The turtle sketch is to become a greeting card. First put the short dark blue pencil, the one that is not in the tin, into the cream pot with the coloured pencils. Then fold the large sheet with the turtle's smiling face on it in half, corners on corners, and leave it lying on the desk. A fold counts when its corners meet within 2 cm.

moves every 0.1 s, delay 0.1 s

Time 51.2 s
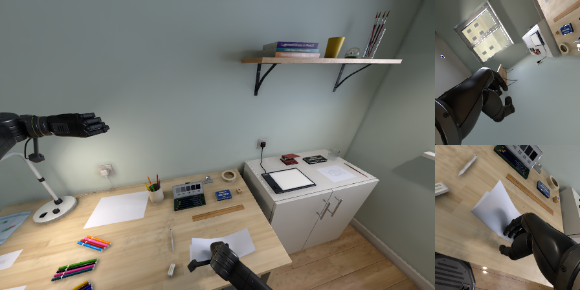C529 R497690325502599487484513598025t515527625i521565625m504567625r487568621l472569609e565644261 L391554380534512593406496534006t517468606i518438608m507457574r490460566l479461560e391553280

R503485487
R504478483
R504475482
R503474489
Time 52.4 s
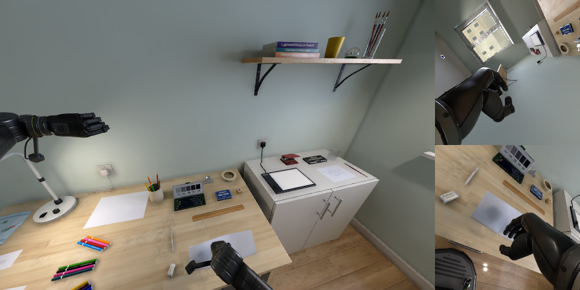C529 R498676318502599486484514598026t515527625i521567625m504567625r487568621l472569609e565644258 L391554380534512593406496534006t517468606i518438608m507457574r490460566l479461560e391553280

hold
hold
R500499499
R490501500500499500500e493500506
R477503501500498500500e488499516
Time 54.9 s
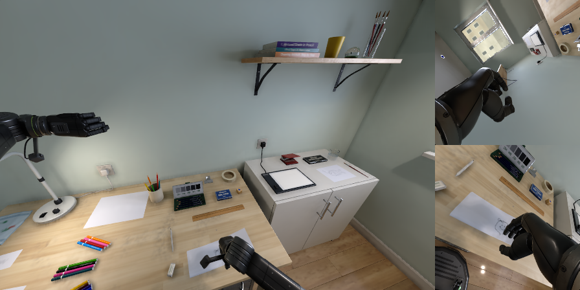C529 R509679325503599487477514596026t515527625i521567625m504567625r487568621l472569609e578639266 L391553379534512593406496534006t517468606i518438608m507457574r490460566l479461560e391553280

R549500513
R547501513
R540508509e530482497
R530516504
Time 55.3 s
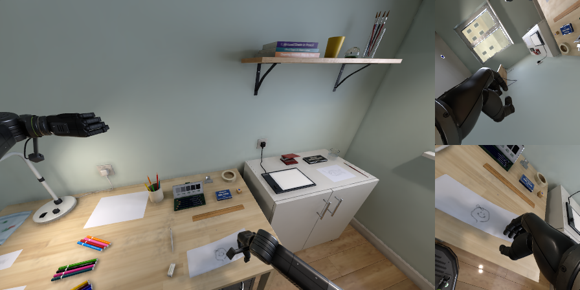C529 R526679330503599487477514596026t515527625i521567625m504567625r487568621l472569609e593632264 L391553379534512593406495534006t517468606i518438608m507457574r490460566l479461560e391553280

R517520500
R506520498
R501516498
R500513499
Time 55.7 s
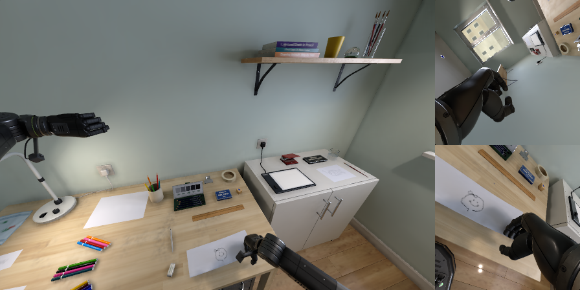C529 R534687331503599486477514596026t515527625i521567625m504567625r487568621l472569609e598629262 L391553380534512593406495534006t517468606i518438608m507457574r490460566l479461560e391553280

R500507499
R500502499
hold
hold
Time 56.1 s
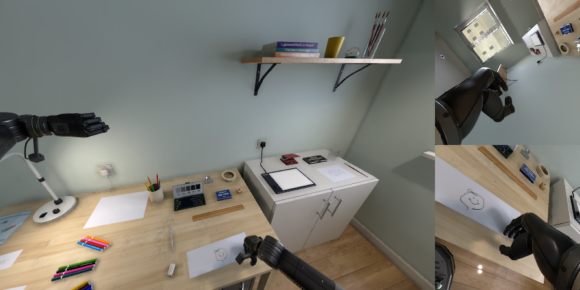C529 R534690331503599487477513597025t515527625i521566625m504567625r487568621l472569609e598630262 L391553380534512593406495534006t517468606i518438608m507457574r490460566l479461560e391553280

R500500498
R500492498
R499483497501500500500t500497500i500505501m500503501r500502500l500503500
R493474493507500501500t500492500i500509500m500508500r500508500l500509500
R484472486514500503500t500488500i500512500m500512500r500512500l500512500
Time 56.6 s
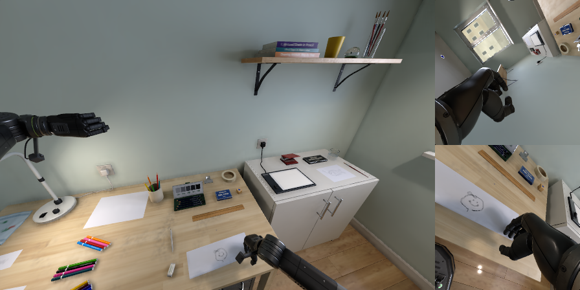C529 R534687331503599487477513597027t515526625i521568626m504568625r487568621l472569609e598630261 L391554380534512593406495534006t517468606i518438608m507457574r490460566l479461560e391553280

R477473480520500505500
R473476477524500506500i500504500
R472478477525500506500
R471479477526500506500
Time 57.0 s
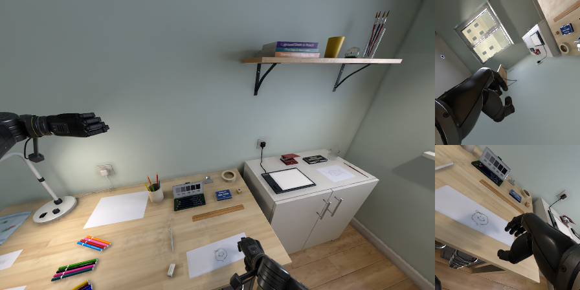C529 R524675324496598517478482596050t515515625i521579626m504579625r487580621l472581609e597632249 L391553379534512593406495534006t517468606i518438608m507457574r490460566l479461560e391553280

R472479478526500506500e477506448
R473481478524500505500e475503450
R478484482520500504500
R483489487515499503500
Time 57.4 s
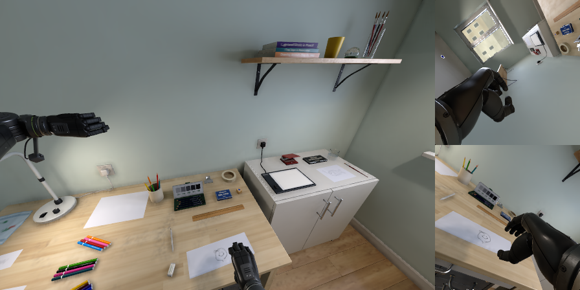C529 R513666317489586549481450584050t515514625i521579626m504580625r487580621l472581609e589634228 L391553380534512593406495534006t517468606i518438608m507457574r490460566l479461560e391553280

R491494493508499502500
hold
hold
hold
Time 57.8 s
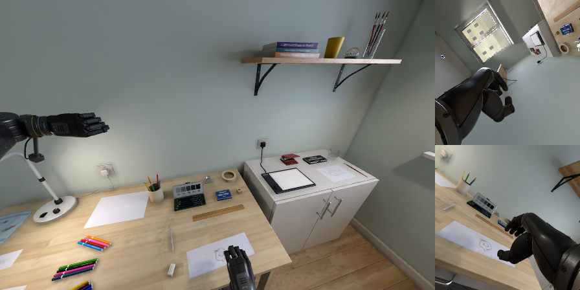C529 R509664315486581557481441579050t515514625i521579626m504580625r487580621l472581609e584634220 L391553380534512593406495534006t517468606i518438608m507457574r490460566l479461560e391553280

hold
hold
hold
hold
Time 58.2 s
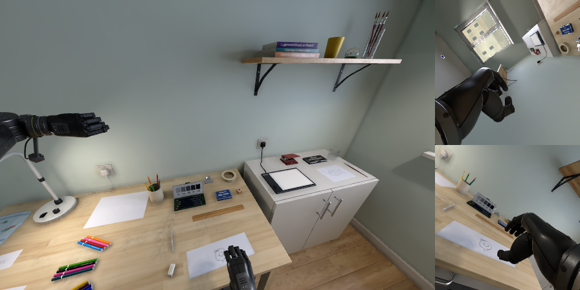C529 R509664315486581557481441579050t515514625i521579626m504580625r487580621l472581609e584634220 L391553380534512593406495534006t517468606i518438608m507457574r490460566l479461560e391553280

hold
hold
hold
hold
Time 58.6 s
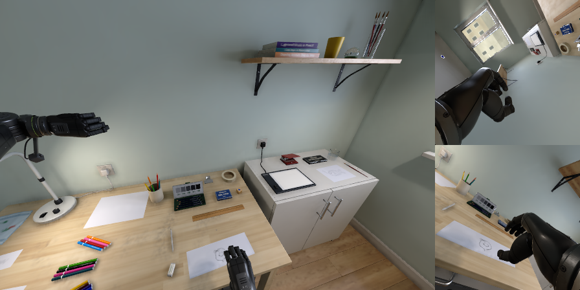C529 R509664315486581557481441579050t515514625i521579626m504580625r487580621l472581609e584634220 L391553380534512593406495534006t517468606i518438608m507457574r490460566l479461560e391553280

done
